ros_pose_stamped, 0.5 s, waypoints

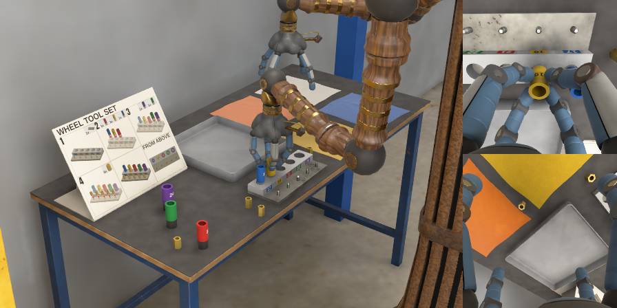R 681 -220 239, 0 0 -100, 0 100 0, 195, tips 0 -110 179, 109 0 179, 0 109 179, -109 0 179. L 520 91 84, 0 0 -100, -72 69 0, 26, tips 0 23 179, 24 -1 180, 0 -23 179, -21 -1 180. Base. Camera -614 1698 1166, 55 -69 -47, -78 -63 0
right_pose: {position: {x: 0.6812, y: -0.2198, z: 0.2388}, orientation: {x: 0.000, y: -1.000, z: -0.001, w: 0.001}}
right_gripper: {position: 0.1954}
right_thumb: {thumb_x: 0.0000, thumb_y: -0.1096, thumb_z: 0.1789}
right_index: {index_x: 0.1094, index_y: 0.0000, index_z: 0.1790}
right_middle: {middle_x: 0.0000, middle_y: 0.1094, middle_z: 0.1790}
right_ring: {ring_x: -0.1094, ring_y: 0.0000, ring_z: 0.1790}
left_pose: {position: {x: 0.5201, y: 0.0905, z: 0.0843}, orientation: {x: -0.392, y: 0.920, z: 0.000, w: 0.001}}
left_gripper: {position: 0.0259}
left_thumb: {thumb_x: 0.0000, thumb_y: 0.0229, thumb_z: 0.1787}
left_index: {index_x: 0.0240, index_y: -0.0006, index_z: 0.1799}
left_middle: {middle_x: -0.0001, middle_y: -0.0226, middle_z: 0.1792}
left_ring: {ring_x: -0.0211, ring_y: -0.0007, ring_z: 0.1800}
base: {forward: 0.0000, left: 0.0000, turn_left: 0.000}

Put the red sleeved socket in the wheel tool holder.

right_pose: {position: {x: 0.6811, y: -0.2196, z: 0.2388}, orientation: {x: 0.000, y: -1.000, z: 0.000, w: 0.000}}
left_pose: {position: {x: 0.5203, y: 0.0904, z: 0.0837}, orientation: {x: -0.392, y: 0.920, z: 0.001, w: 0.001}}
left_gripper: {position: 0.0501}
left_thumb: {thumb_x: 0.0000, thumb_y: 0.0352, thumb_z: 0.1790}
left_index: {index_x: 0.0355, index_y: -0.0006, index_z: 0.1791}
left_middle: {middle_x: -0.0001, middle_y: -0.0350, middle_z: 0.1793}
left_ring: {ring_x: -0.0355, ring_y: 0.0003, ring_z: 0.1787}
base: {forward: 0.0003, left: 0.0001, turn_left: 0.000}
